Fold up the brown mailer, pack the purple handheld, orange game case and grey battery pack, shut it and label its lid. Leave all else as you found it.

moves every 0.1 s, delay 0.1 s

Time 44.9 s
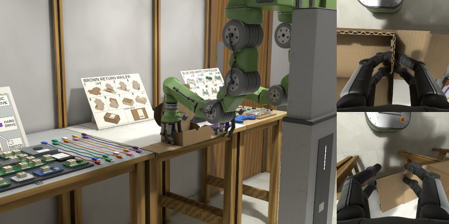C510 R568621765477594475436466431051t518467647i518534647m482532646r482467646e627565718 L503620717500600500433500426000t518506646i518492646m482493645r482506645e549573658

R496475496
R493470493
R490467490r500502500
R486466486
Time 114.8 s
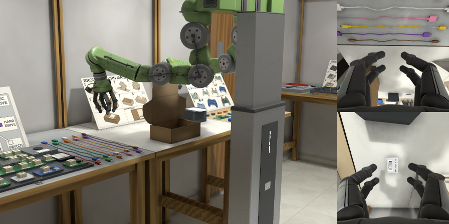C510 R502607876500600499436500423069t518457646i518542646m482543646r482458646e552542817 L428585728515598515427501568034t518525646i518475647m482475647r482525646e493540702

hold
hold
hold
hold
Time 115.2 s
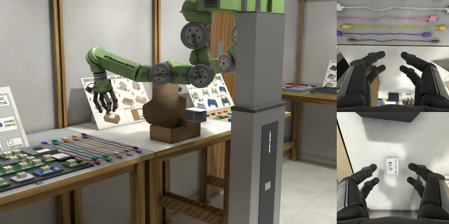C510 R502609876500600500436500423069t518457646i518542646m482543646r482458646e552544817 L429585728515598515427500568034t518525646i518475647m482475647r482525646e493540702

hold
R502499499
hold
hold
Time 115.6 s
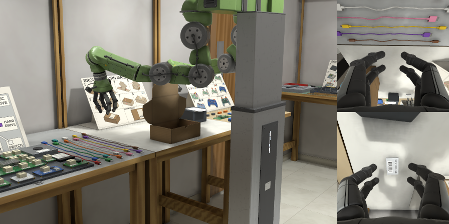C510 R502609876500600500436500423069t518457646i518542646m482543646r482458646e553544817 L429585728515598515427500568034t518525646i518475647m482475647r482525646e493540702

hold
R501511500
R501522501
R501526501
R500521501
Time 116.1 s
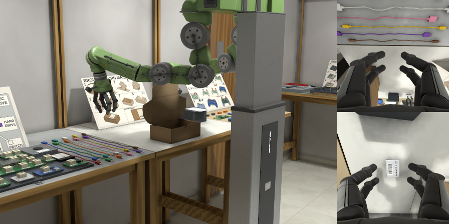C510 R503614876500600500436500423069t518457646i518542646m482543646r482458646e552545818 L429585728515598515427500568034t518525646i518475647m482475647r482525646e493540702

R501513500
hold
hold
Rt500503500i500497500m500497500r500503500
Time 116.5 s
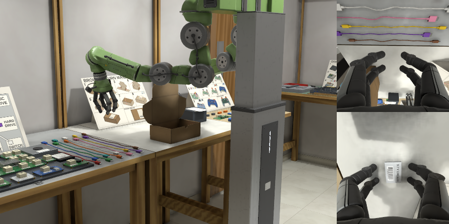C510 R502620877500600500436500423069t518457646i518542646m482543646r482458646e552546818 L429585728515598515427500568034t518525646i518475647m482475647r482525646e493540702

Rt500509500i500491500m500491500r500509500
Rt500512500i500488500m500488500r500512500
Rt500512500i500488500m500488500r500512500
Rt500511500i500488500m500488500r500512500
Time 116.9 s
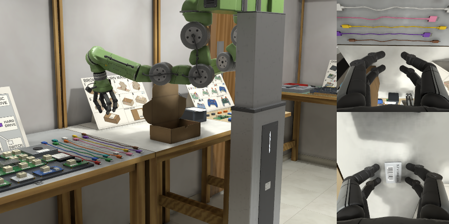C510 R502620877500600500436500423053t518465646i518535646m482535646r482464646e552546818 L429585728515598515427500568034t518525646i518475647m482475647r482525646e493540702

Rt500511500i500489500m500488500r500512500
Rt500502500i500497500m500497500r500504500
Rt500507498i500489497m500489497r500511497
Rt500514495i500479492m500480492r500520492
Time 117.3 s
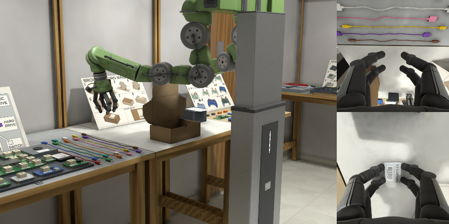C510 R502620877500600500436500423035t518475647i518526647m482526647r482474647e552546818 L429585728515598515427500568034t518525646i518475647m482475647r482525646e493540702

Rt500516494i500476491m500477491r500523491
hold
R501499499
R501497499
R501490499
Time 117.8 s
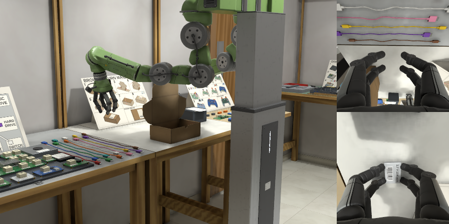C510 R502620877500600500436500423032t518476646i518524646m482524646r482476646e552546818 L429585728515598515427500568034t518525646i518475647m482475647r482525646e493540702

R501480499
R501467499
R501457499
R504452497
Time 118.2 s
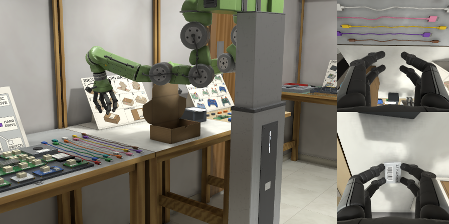C510 R502610877499600500436500423032t518476646i518524646m482524646r482476646e552545817 L429585728515598515427500568034t518525646i518475647m482475647r482525646e493540702

R508456494
R513474488
R516493485
R513502490
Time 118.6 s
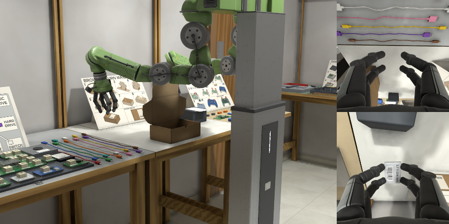C510 R506596873499600501436500423032t518476646i518524646m482524646r482476646e555542815 L429585728515598515427500568034t518525646i518475647m482475647r482525646e493540702

hold
hold
hold
hold
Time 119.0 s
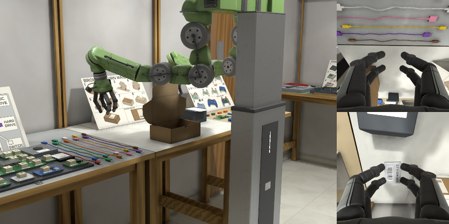C510 R508597872500600500436500423032t518476646i518524646m482524646r482476646e557544813 L429585728515598515427500568034t518525646i518475647m482475647r482525646e493540702

hold
B497501500
B489503500
B477506500
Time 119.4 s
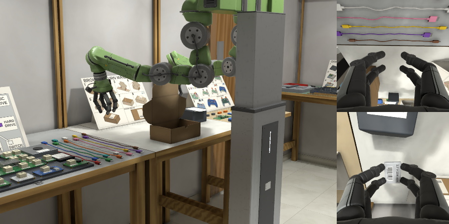C510 R508597871500600500436500423032t518476646i518524646m482524646r482476646e557544812 L429585728515598515427501568034t518525646i518475647m482475647r482525646e493540701

B464508499
B453511499
B445513500
B440515500
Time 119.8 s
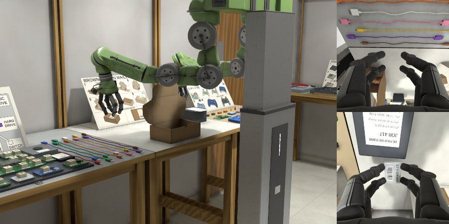C510 R518597858500600500436500423032t518476646i518524646m482524646r482476646e566544800 L438585714515598515427500569034t518525646i518475647m482475647r482525646e502540690

B437516499
B437516499
B440515499
B445514499
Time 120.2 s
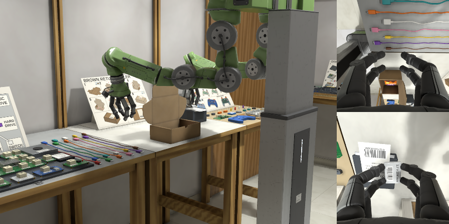C510 R533596834500600500436500423032t518476646i518524646m482524646r482476646e580544778 L454585691515598515427500569034t518525646i518475647m482475647r482525646e516540667

R501500500 B452512499
B461509500
B472506500
B485504500
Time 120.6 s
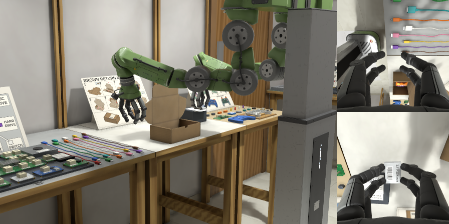C510 R545596818500600500436500423032t518476646i518524646m482524646r482476646e592544760 L465585674514598515427500569034t518525646i518475647m482475647r482525646e528540650

hold
hold
hold
hold
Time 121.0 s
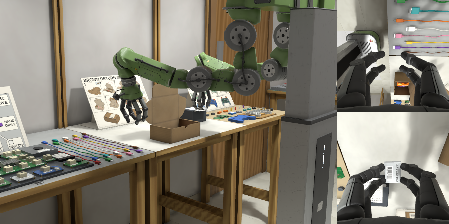C510 R545597817500600500436500423032t518476646i518524646m482524646r482476646e594544757 L465585674515598515427501569034t518525646i518475647m482475647r482525646e530540646

hold
hold
hold
hold
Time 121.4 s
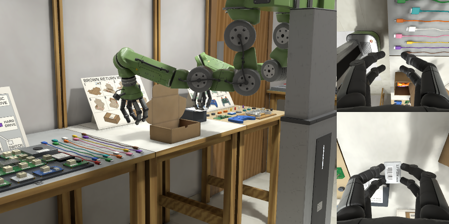C510 R546596816500600500436500423032t518476646i518524646m482524646r482476646e595544757 L466585673514598515427500569034t518525646i518475647m482475647r482525646e530540646

hold
hold
R501499488
R501498474
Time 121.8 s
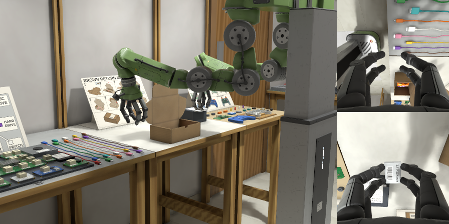C510 R546597816500600500436500423032t518476646i518524646m482524646r482476646e594544757 L466585674515598515427501569034t518525646i518475647m482475647r482525646e530540646

R499499460500501500500
R498499452
R494500448
R489501448499501500500
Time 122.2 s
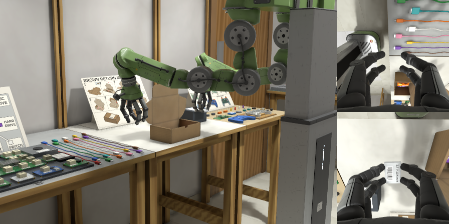C510 R545596799499600501435500424032t518476646i518524646m482524646r482476646e598549747 L466585673515598515427500569034t518525646i518475647m482475647r482525646e530540646

R482501451
R476501454499501499500
R470500457
R466501460500501500500
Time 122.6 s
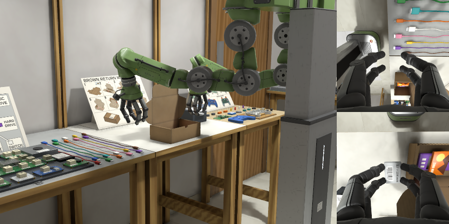C510 R536597779500600500434500425032t518476646i518524646m482524646r482476646e598553736 L466585673515598515427500569034t518525646i518475647m482475647r482525646e530540646

R465501462
R465500462499501501500
R466500462
R467500463
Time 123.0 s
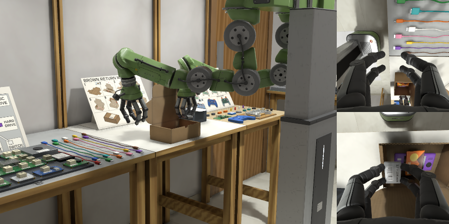C510 R520598763501600500433500426032t518476646i518524646m482524646r482476646e590553732 L466585673515598515427500569034t518525646i518475647m482475647r482525646e530540646

R473499470500501501500
R481499478
R491499489
R499499497
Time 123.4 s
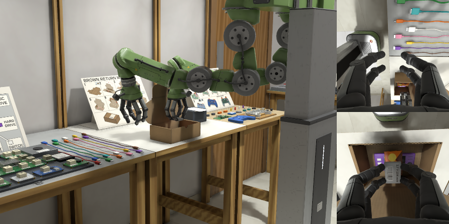C510 R509598751500600500432501426032t518476646i518524646m482524646r482476646e582551728 L465585673515598515427500569034t518525646i518475647m482475647r482525646e530540646

hold
hold
R501499500
hold
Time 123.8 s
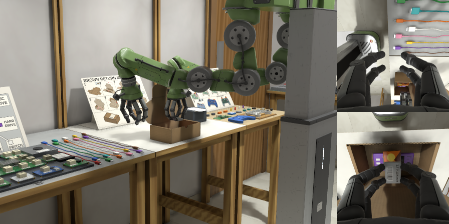C510 R509598751500600500432500426032t518476646i518524646m482524646r482476646e581551727 L466585673515598515427500569034t518525646i518475647m482475647r482525646e530540646

R500505500
R499515501
R499523502500501500500
R501527501
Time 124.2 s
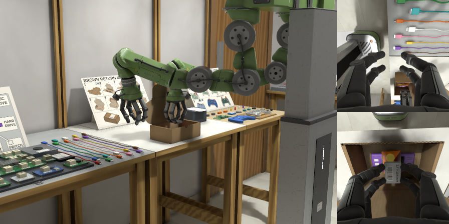C510 R508602751500600500432500427032t518476646i518524646m482524646r482476646e581552727 L466585673515598515427500569034t518525646i518475647m482475647r482525646e530540646

R502524500
R502518500
R501510500r500521493
hold
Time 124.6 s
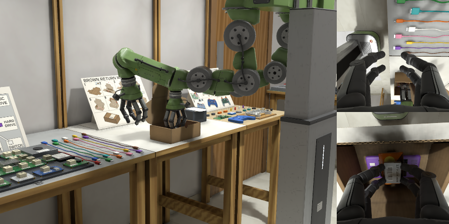C510 R508612751500600500432500427032t518476646i518524646m482524646r482476646e581556727 L466585673515598515427500569034t518525646i518475647m482475647r482525646e530540646

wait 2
Rt500512496i500483494m500483495r500516495
Rt500504499i500494499m500494499r500506499
Rt500499500i500501500m500501500r500499500
Rt500499500i500501500m500501500r500499500
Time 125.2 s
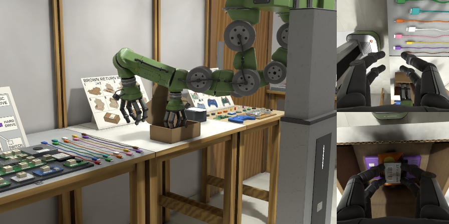C510 R508612751500600500432500427033t518476646i518525646m482525646r482475646e582557727 L466585673515598515427500569034t518525646i518475647m482475647r482525646e530540646

Rt500498500i500501500m500501500r500499500
Rt500498500i500502500m500502500r500498500
Rt500494500i500506500m500506500r500494500
Rt500493500i500508500m500508500r500492500
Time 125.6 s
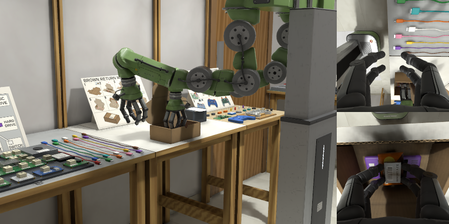C510 R508612751500600500432500427039t518472646i518527646m482527646r482473646e582557727 L466585673515598515427500569034t518525646i518475647m482475647r482525646e530540646

hold
Rt500497500
R502498500
R502493500
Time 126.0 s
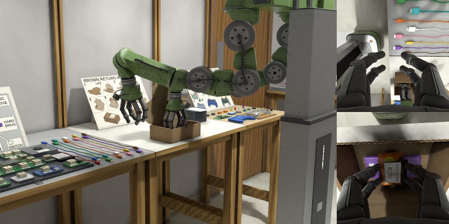C510 R508612751500600500432500427052t518466646i518534646m482534646r482466646e582557727 L466585673515598515427500569034t518525646i518475647m482475647r482525646e530540646

R501485500
R501474500
R501466500
R502468500
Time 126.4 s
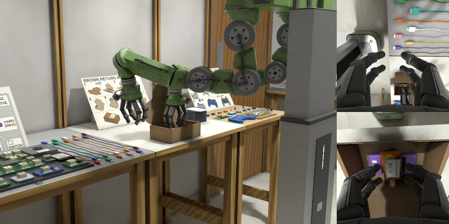C510 R508604751500600500432500427053t518466646i518535646m482534646r482465646e581555727 L466585673515598515427500569034t518525646i518475647m482475647r482525646e530540646

R502476500
R502487500
Re497491501
hold
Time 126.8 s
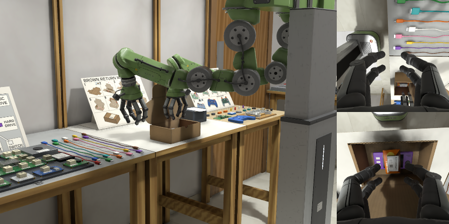C510 R508596751500600500432500427053t518466646i518535646m482534646r482465646e580551728 L466585673515598515427500569034t518525646i518475647m482475647r482525646e530540646

hold
R512497508t500502500i500498500m500498500r500503500 L509496510500504502500t500498500i500502499m500502499r500498500
R523494515500497501500t500508500i500492500m500492500r500508500 L517492523499508503500t500496499i500507498m500508498r500494499
R526494515499484506500t500505500i500495500m500495500r500504500 L526488535498511504500t500499500i500502500m500502500r500499500e516501511
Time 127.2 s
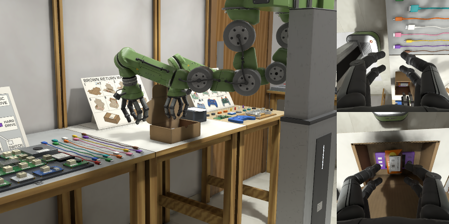C510 R511595753500600500432500427051t518467646i518534646m482534646r482467646e582550728 L467584676514598514430499572032t518524646i518476646m482476646r482524646e531540647

R521496512499470510500t500508498i500487497m500487497r500513497 L532486542498514505500t500496499i500507499m500507499r500494499e517504513
R517498510499462513500t500501500i500499500m500498500r500502500 L533485545499516506500t500501501i500498501m500498501r500502501e516504514
R514498509499460514500t500503501i500497501m500497501r500503501e527507502 L532486546499516505500r500502501e513502514
R514498509500460514500i500499502m500499502r500501502 L532486545499516505500
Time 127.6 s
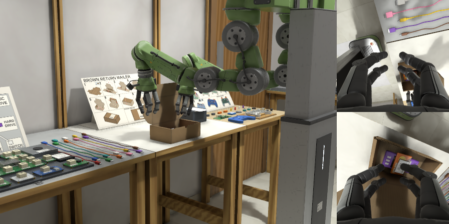C510 R519594758485599495471491405036t518474646i518525646m482525646r482475646e593555729 L480579693508599509447496584026t518522646i518480646m482480646r482521646e538541652

R513497509500460514500t500503501 L532486545499516505500m500498500r500501500
R514498509499459514500t500512496i500482494m500482494r500518494 L532486545499515506500
R514498510499459515500t500501500i500499500m500499500r500501500 L532485545499515506500
R513499509499459515500t500498501 L531484546499516505500
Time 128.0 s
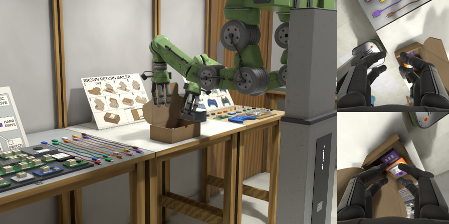C510 R524593762471594481531491406018t518482645i518516644m482515644r482485644e602556731 L493573713501600506468495594030t518523647i518477647m482477647r482523647e543540658

R511501508499462514500 L528483547499518505500
R508509506500473510500 L518478547499524504500
R505515503500486505500 L507472546499530502500
R503511500500495502500 L496468544499535501500
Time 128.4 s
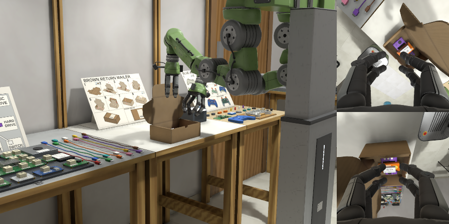C510 R528595765468588466571499430029t518477647i518523647m482522647r482478647e604555735 L503565733496600503499496600030t518523647i518477647m482477647r482523647e545534669

R501503500 L489467543499537500500
R501500499e500501500 L486469544499537500500e479464542
Re498498501 L486474544499535500500e479471542
L489486538500527501500e484484535
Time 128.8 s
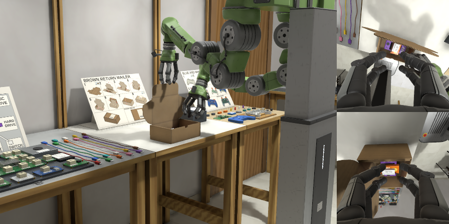C510 R528597765468588466573500431029t518477647i518523647m482522647r482478647e605556735 L499552752498600501550500587030t518523647i518477647m482477647r482523647e538517686

L493496529501518501500e490494525
L497501515502509501500
hold
hold
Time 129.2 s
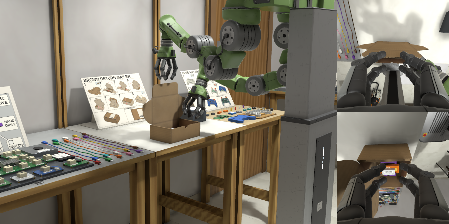C510 R528597765468588465573500431029t518477647i518523647m482522647r482478647e605557735 L497550763498600501568501573030t518523647i518477647m482477647r482523647e533512697

L499499497501500500500
hold
hold
hold
